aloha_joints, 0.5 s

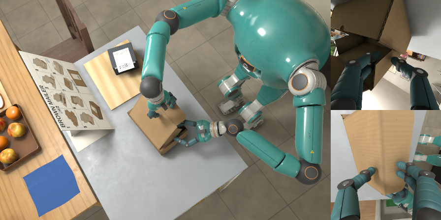R joints 138 33 -82 55 -69 103 47, 581 -5 958, -10 -1 -99, -99 -11 10, 47, tips 0 -33 146, 12 32 146, -12 31 146. L joints 73 71 -45 131 -160 46 171, 585 89 880, 79 -52 -32, 44 85 -31, 21, tips 0 20 145, 12 -18 147, -12 -18 147. Torso joints 326. Base. Camera 727 393 2018, -13 -34 -93, -83 55 -8
[1.270, 1.236, -0.782, 2.279, -2.799, 0.797, 2.982, 0.16, 0.000, 0.020, 0.145, 0.012, -0.018, 0.147, -0.012, -0.018, 0.147, 2.410, 0.576, -1.424, 0.955, -1.203, 1.796, 0.822, 0.37, 0.000, -0.033, 0.146, 0.012, 0.032, 0.146, -0.012, 0.031, 0.146, 0.326, 0.000, 0.000, 0.000]

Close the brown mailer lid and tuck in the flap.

[1.091, 1.225, -0.589, 2.419, -2.704, 0.883, 2.869, 0.20, 0.000, 0.023, 0.145, 0.012, -0.022, 0.147, -0.012, -0.023, 0.147, 2.406, 0.576, -1.425, 0.957, -1.204, 1.793, 0.822, 0.37, 0.000, -0.033, 0.146, 0.012, 0.032, 0.147, -0.012, 0.031, 0.147, 0.327, 0.000, 0.000, 0.000]
